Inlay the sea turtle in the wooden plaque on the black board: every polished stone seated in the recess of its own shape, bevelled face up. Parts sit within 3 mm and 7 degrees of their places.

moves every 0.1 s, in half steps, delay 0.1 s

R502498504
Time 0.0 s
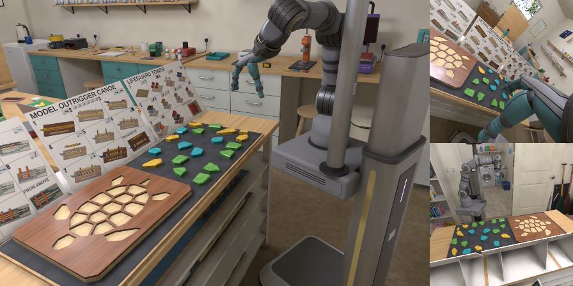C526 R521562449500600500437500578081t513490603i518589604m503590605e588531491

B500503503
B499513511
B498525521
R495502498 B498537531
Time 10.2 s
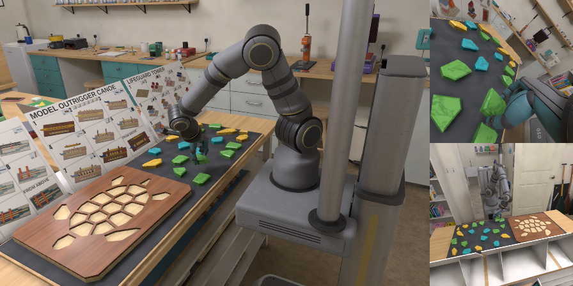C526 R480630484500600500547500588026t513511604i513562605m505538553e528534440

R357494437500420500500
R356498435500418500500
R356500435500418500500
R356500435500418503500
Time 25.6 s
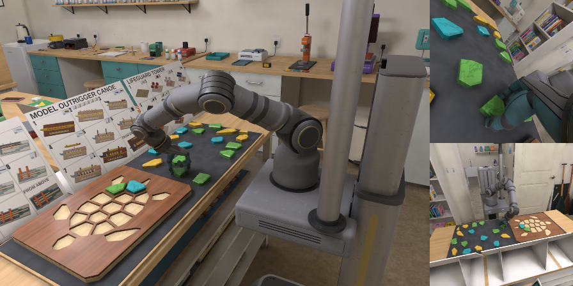C526 R467643486499600500596501529028t513510605i513564605m506536563e501560439

hold
Rt500505500
Rt500505500
Rt500503500i500496500
Rt500507499i501491499m500500498
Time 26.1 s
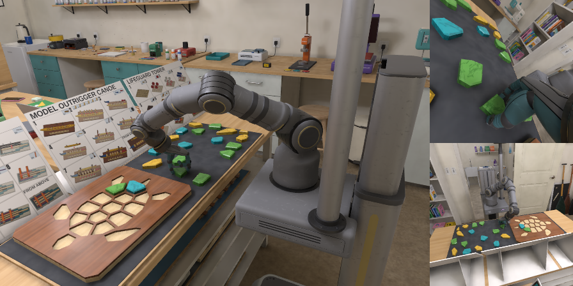C526 R467643486499600500596501529025t513514605i513566605m506536563e501560439

Rt500512498i501486498m500500497
Rt501513497i502486497
Rt501515497i502485497m500500497
R501498502m500500497
Ri501485497
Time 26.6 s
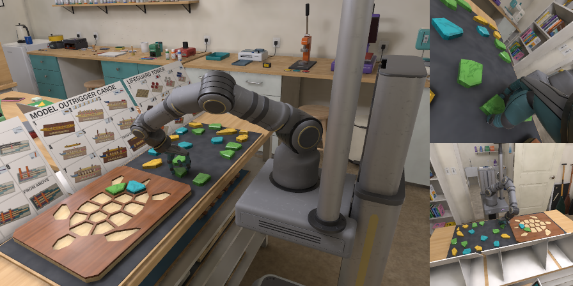C526 R467643486499600500596501529023t513514605i513563605m506537559e501560439

Rm500500497
R501500502
hold
Rm500500498
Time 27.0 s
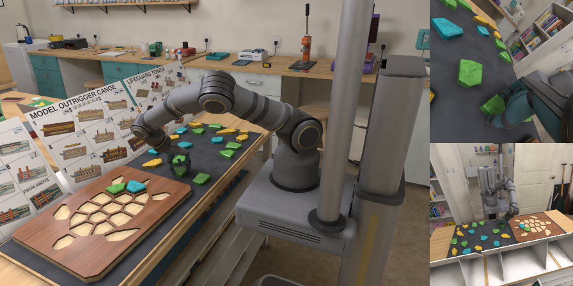C526 R467643486499600500596501529023t513514605i513563605m506537556e501560439

R501488502
R501470502499498498500
R499452498500492500500m500501499
R494440492500482500500
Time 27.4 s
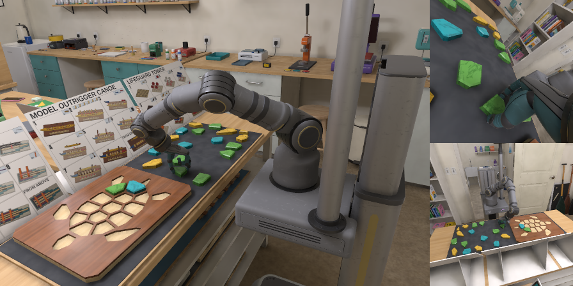C526 R467641486500600500596500529023t513514605i513563605m506537554e502559439

R490440485500468500500
R484444474500452500500
R480456467500436500500
R474472459500422500500
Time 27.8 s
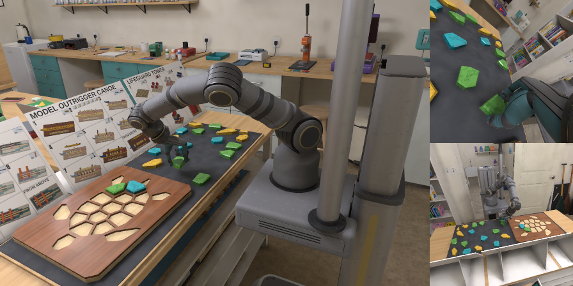C526 R465632484500600500590501543023t513514605i513563605m506538553e506553436

R471484456500412500500
R469494453500408500500
R470496452502406499500
R469498450502406499500
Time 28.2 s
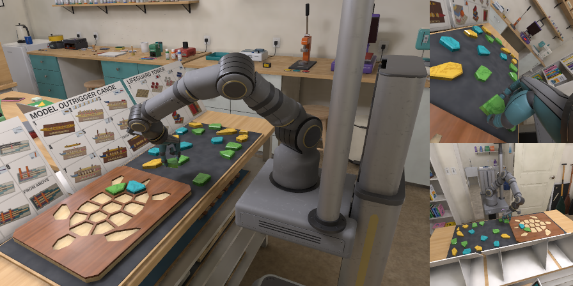C526 R461628477500600499562501579023t513514605i513563605m506538553e513547431

R469498450500406500500
R469500450500406500500
R470500452500406500500
R470500452500406500500
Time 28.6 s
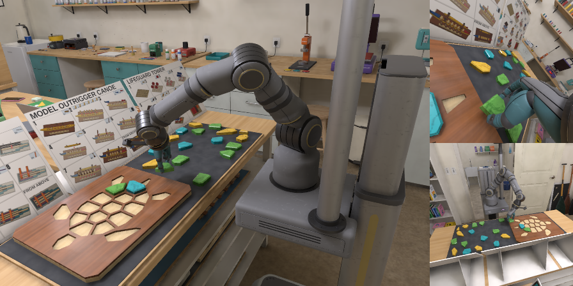C526 R456628469500600500514500599023t513514605i513563605m506538553e521542428

R470498452500408500500
R470498452498408501500
R470498452498406501500
R469498453500406500500
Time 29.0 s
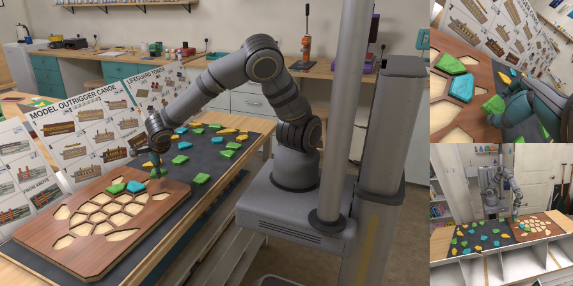C526 R451628461501600500463500593023t513514605i513563605m506538553e528537430

R469498453500406500500
R469498453500408500500
R470498455498410501500
R473500458497416500500
